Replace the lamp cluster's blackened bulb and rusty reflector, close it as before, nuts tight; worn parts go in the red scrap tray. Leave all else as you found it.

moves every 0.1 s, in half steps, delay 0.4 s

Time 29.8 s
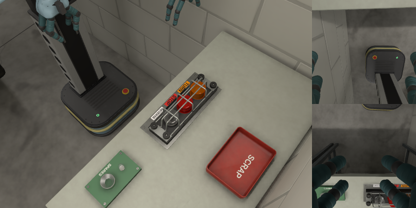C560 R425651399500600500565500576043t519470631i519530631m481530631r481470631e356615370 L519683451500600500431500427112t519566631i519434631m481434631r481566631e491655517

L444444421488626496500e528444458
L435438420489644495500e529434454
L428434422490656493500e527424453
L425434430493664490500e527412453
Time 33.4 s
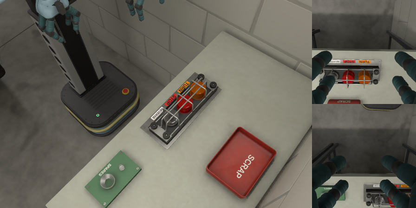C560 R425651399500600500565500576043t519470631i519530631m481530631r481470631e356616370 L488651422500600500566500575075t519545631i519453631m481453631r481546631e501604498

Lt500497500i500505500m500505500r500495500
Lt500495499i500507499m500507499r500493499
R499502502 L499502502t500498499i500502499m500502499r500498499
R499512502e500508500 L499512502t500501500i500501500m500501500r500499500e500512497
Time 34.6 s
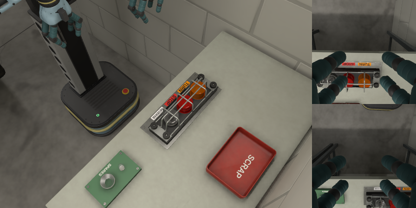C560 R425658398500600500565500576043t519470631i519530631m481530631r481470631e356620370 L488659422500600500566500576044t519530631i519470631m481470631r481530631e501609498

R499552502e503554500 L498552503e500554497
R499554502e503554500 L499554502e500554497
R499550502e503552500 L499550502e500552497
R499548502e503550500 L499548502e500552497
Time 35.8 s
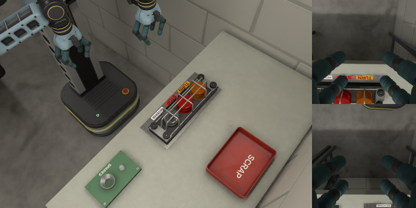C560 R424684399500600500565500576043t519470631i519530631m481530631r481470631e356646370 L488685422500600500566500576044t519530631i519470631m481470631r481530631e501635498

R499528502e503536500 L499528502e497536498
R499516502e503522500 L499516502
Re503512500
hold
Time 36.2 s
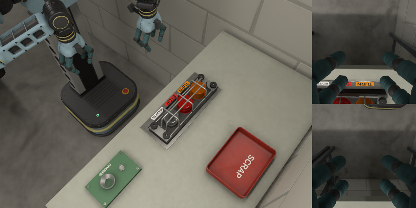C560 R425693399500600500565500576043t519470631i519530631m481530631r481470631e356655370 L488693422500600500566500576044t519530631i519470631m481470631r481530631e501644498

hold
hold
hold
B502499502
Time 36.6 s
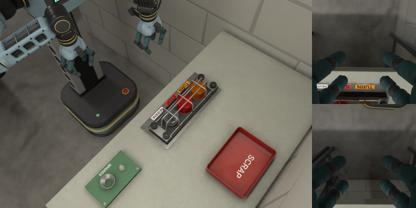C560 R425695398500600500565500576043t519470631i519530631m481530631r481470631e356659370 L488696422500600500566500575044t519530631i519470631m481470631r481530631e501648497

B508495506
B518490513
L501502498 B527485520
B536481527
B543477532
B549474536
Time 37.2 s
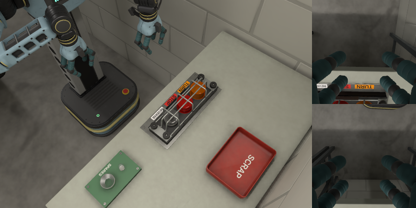C560 R426695398500600500565500576043t519470631i519530631m481530631r481470631e357659369 L488695422500600499565500576044t519530631i519470631m481470631r481530631e502648497

B553473540
B556472542
B557471542
B556471541
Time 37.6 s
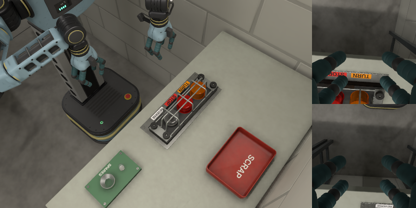C560 R438696386500600500559500581043t519470631i519530631m481530631r481470631e372659352 L499696414500600500559500580044t519530631i519470631m481470631r481530631e506648490

B553472540
B549474537
B543477532
B536482526
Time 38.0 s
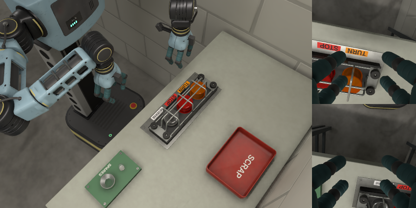C560 R459696368500600500549500587043t519470631i519530631m481530631r481470631e398659327 L516696404500600500549500587044t519530631i519470631m481470631r481530631e515648481

B527486520
B518490514
B508495507
hold
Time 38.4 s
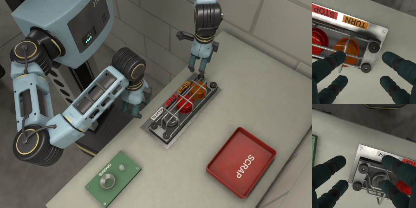C560 R480696355500600500539500592043t519470631i519530631m481530631r481470631e423659308 L533696396500600500540500592044t519530631i519470631m481470631r481530631e523648473

hold
hold
hold
hold
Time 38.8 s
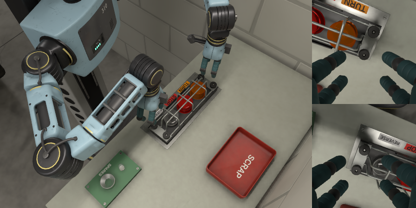C560 R490696350500600500535500594043t519470631i519530631m481530631r481470631e435659300 L541696394500600500536500593044t519530631i519470631m481470631r481530631e527648470

hold
hold
hold
R492520504t500505500i500495500m500495500r500505500 L508520499t500495500i500505500m500505500r500495500
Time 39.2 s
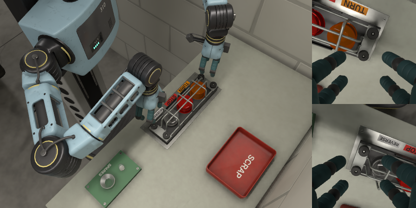C560 R489695351500600500535500594043t519470631i519530631m481530631r481470631e434659301 L540696395500600500536500593044t519530631i519470631m481470631r481530631e527648470

R488546506 L522544494
R481580509t500501500i500499500m500499500r500501500 L539578487t500499500i500502500m500502500r500498500
R476600509t500507498i500489497m500489497r500511497 L549596484500498500500t500493498i500512497m500512497r500489497
R477596508t500501500i500499500m500499500r500501500 L545594486t500499500i500502500m500502500r500499500
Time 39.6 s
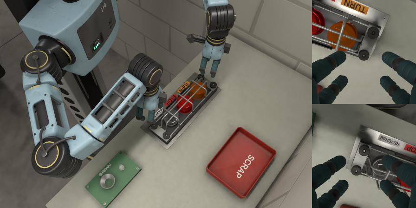C560 R489696351500600500535500594043t519470631i519530631m481530631r481470631e435659301 L540696394500600500536500593044t519530631i519470631m481470631r481530631e527648470

R482580507t500507499i500489498m500489498r500511498 L532582491t500494499i500510497m500510497r500490498
R488562506t500498501i500503501m500503501r500497501 L518564496t500501501i500497501m500497501r500503501
R494550505t500498501 L507552500r500503501
R496532502 L502534501
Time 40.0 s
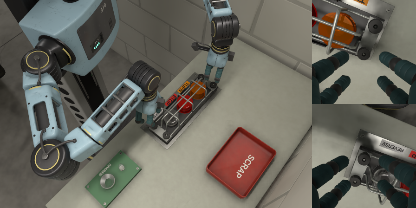C560 R487706352500600500535500594034t519475630i519525631m481525631r481475631e432663300 L546706392500600500536500593034t519525630i519475631m481475631r481525631e527653467

hold
Lt500501500
hold
hold
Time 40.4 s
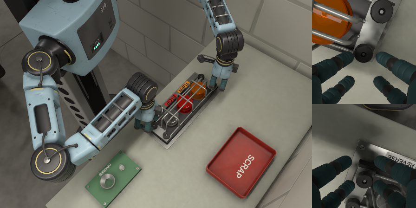C560 R485718352500600500535500594029t519477631i519522630m481522630r481478630e429668300 L550718391500600500535500594029t519523631i519478631m481478631r481522630e527659464

R500500503t500505500i500492500m500492500r500509500 L499500502t500495500i500505500m500505500r500495500
Ri500491500m500491500 L499502502
Rt500505500i500496500m500496500r500504500 Li500505500m500505500r500495500
R497500500500492500500t500505500i500496500m500501500r500499500 L498500503500492500500t500495500i500505500m500505500r500495500e501494496
R498500493500450500500t500502499i500498499m500496499r500504499 L500500510500452500500i500500499m500505500r500495500e501492506
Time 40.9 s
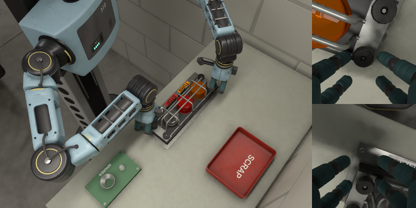C560 R485721352500600500535500594032t519475631i519524631m481524631r481476631e429669300 L550720391500600500535500594032t519524631i519476631m481476631r481524631e527660464

R498500486500404500500t500507497i500489496m500486496r500513496e491490496 L501500518500404500500t500497499i500506498m500505498r500495498
R500498480500366500500t500512495i500480491m500477491r500523491e489482495 L498500523500366500500t500490496i500518493m500515494r500486494
R504498478498352499500t500515493i500476488m500471486r500529486 L494500525500352500500t500484493i500528488m500523488r500477489
R510498480498348499500 L489500525500350500500t500483492i500530486m500522488r500478489
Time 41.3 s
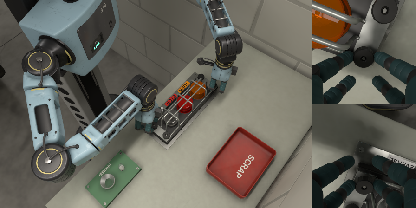C560 R485721352500600500534500594020t519482631i519518631m481520631r481480631e429669300 L550721391500600500534500594023t519519631i519480631m481481631r481519631e527660464

R512498484498358499500t500507497i500489494 L486498522500358500500t500487495i500522491m500511494r500489494
R512498491500396500500t500501499i500497498m500479491r500521491 L488498516500396500500t500496499i500508498m500502499r500498499
R506498499500448500500t500492502i500510503m500493497r500507497 L493498510500446500500t500502500i500499500m500496501r500504501
R496498509500522500500t500486504i500520506m500503500r500496500 L502498501500522500500t500504500i500497500m500494501r500506501
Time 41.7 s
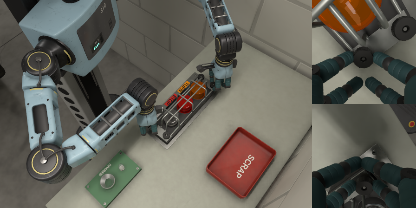C560 R485721349500600500473500596000t519491627i519503625m481518631r481482631e427667299 L550721394500600500473500596020t518517630i519481631m481494627r481506627e527658467

R488498516498588499500i500519505m500505500r500495500 L509500494500588500500t500504500i500496500m500494501r500506501
R486498522500630500500t500492502r500496500 L511500485500632500500m500496501e498500476
R488500523500648500500t500503501i500499501m500496500r500499500 L510500480500648500500t500497501i500505500m500495504r500504504e498496469
R493500522500650500500t500504500i500498501m500496500 L504498478500650500500i500505500r500503503e497496470
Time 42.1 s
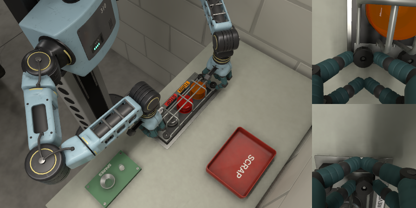C560 R486721347500600500420500561000t519489627i519504625m481518631r481482631e427666299 L548721396500600500420500561022t518518630i519480631m481493627r481507627e528659470

R498500523500642500500t500505500i500496501m500496500 L501498478500642500500i500505500e496500475
R500498517500604500500 L496498485500604500500t500499499i500503499m500501500r500499500e497502480
R500500510500554500500t500504499i500493498m500492498r500508498 L496500495500554500500t500492497i500514495m500512495r500489496e498502489
R500500497500478500500t500510496i500484493m500482493r500518494 L498500506500478500500t500485493i500524489m500522489r500479490
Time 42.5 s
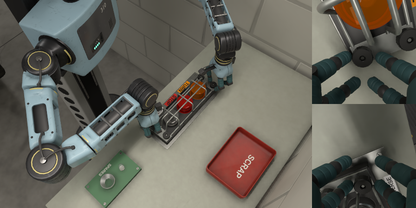C560 R485721349500600500467500594026t519478631i519521630m481521631r481477631e427667299 L550721394500600500467500595027t518521631i519478631m481487629r481513629e527659467

R498498486500412500500t500516493i500476488m500473487r500526489 L500498517500412500500t500482492i500529486m500524486r500476487
R500498480500370500500t500514493i500479489m500472486r500526488 L498498523500368500500m500517490r500483490e503498520
R504498478500352500500t500508496i500488493r500525488 L494498525500352500500t500483493i500529486m500517490r500483490e502498524
R508498479500350500500t500501499i500498498m500481492r500516493 L489498525500350500500m500517491e502496524
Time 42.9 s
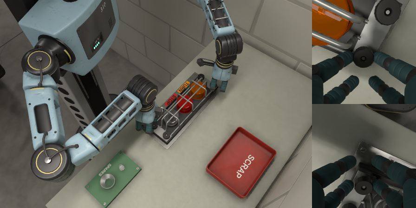C560 R485721352500600500530500595016t519484631i519516631m481519631r481479631e429668300 L550721391500600500531500595021t518518631i519480631m481488630r481512630e527659464

R510498483500358500500t500497501i500503501m500486495r500511496 L486498522500358500500t500487495i500523490m500513493r500487493e502498521
R510498490500396500500t500494501i500507502m500490496r500508497 L488498516500396500500t500495499i500508498m500504498r500495498
R505498496498446499500t500490503i500513504m500498499r500502500 L493498510500446500500t500501500i500499500m500499500r500501500
R496498505498522499500t500488503i500516505m500504500r500497501 L502498501500522500500t500503500i500497500m500497500r500503500
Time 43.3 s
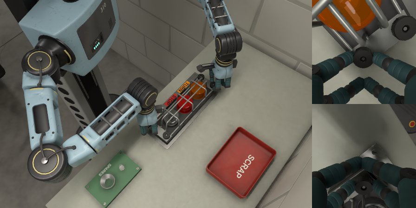C560 R485721349500600500473500596000t519493627i519504625m481517631r481482630e427667300 L550721394500600500473500596019t518516630i519481631m481495627r481506627e527659467

R489498515498588499500i500513504m500504501r500497501e502502501 L509498492500588500500t500504500i500497500m500497500r500504500
R487498521500632500500i500508502m500504500r500497500e504500501 L511500485500632500500
R488500523500648500500t500504500i500496500m500496500r500504500 L510500480500648500500t500497501i500505500m500493504r500506504
R492500524500650500500t500504500i500495500 L504500478500650500500t500497501
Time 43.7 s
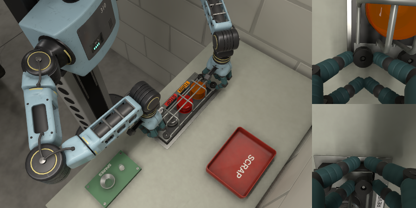C560 R486721347500600500420500560007t519486629i519510627m481518631r481481630e427667299 L548721396500600500420500561021t518518630i519480631m481494627r481507628e528659470

R497500525500642500500t500504500 L501498478500642500500t500496501r500504503e496498475
R499498519500604500500i500499500m500499500r500501500 L496498485500604500500t500497499i500506498m500502499r500497499
R500498510500554500500t500503499i500494498m500492497r500508497 L496498495498554499500t500490496i500517494m500514494r500486494
R498498496500478500500t500509497i500484494m500482493r500518493 L498500506498478499500t500484492i500526488m500523488r500477488
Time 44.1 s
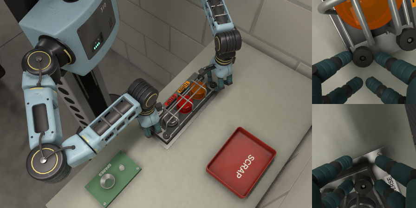C560 R485721349500600500467500594026t519479631i519521631m481521631r481478631e427667299 L550721394500600500467500594026t518520631i519478631m481490628r481511628e527659467

R498500486500412500500t500515493i500476488m500473487r500527487 L500498517500412500500m500519490
R500498480500368500500t500514493i500479488m500472486r500528486 L498498523500368500500t500485494i500525489m500515492r500485492e503502517
R504498478500352500500t500508496i500488493r500527487 L494498525500352500500t500483493i500527487m500517491r500483491e503496520
R510498480500348500500t500501500i500497499m500481492r500519492 L489498525500350500500t501482493i500529486m500518490r500482490
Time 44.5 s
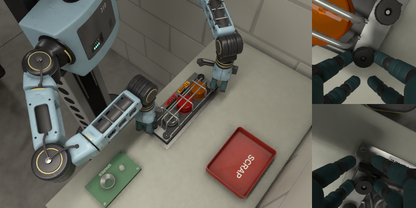C560 R485721352500600500531500595016t519483630i519516631m481519631r481480631e429668300 L550721391500600500531500595021t518518631i519481631m481490629r481510629e527659464

R512498484500356500500t500497501i500503501m500486495r500514495 L486498522500358500500t500486495i500522491m500514493r500486493
R510498490500394500500t500494502i500507503m500490497r500510497 L488498516500396500500t500495499i500508498m500505498r500495498
R504498498500446500500t500490503i500514504m500498499r500502499 L493498510500446500500t500501500i500499500m500499500r500501500
R497498508498522499500t500489503i500517504m500504500r500497500 L502498501500522500500t500503500i500497500m500497500r500503500
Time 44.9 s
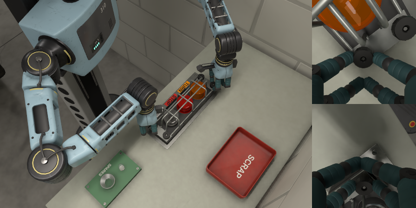C560 R485721349500600500473500596000t519492627i519503625m481518631r481482630e427667299 L550721394500600500473500596019t518517630i519481631m481495627r481506628e527659467

R489498515498586499500t500492502i500514503m500505500r500497500e502502501 L508498493500588500500t500504500i500496500m500496500r500504500e501498481
R487498521498630499500r500497500e504502501 L511500485500632500500e499498474
R488500523500648500500t500504500i500498501m500496500r500499500e508504503 L510500480500648500500t500497501i500506500m500493503r500506503e500496470
R494500525501652498500m500496500e512508504 L504500478500650500500i500506500
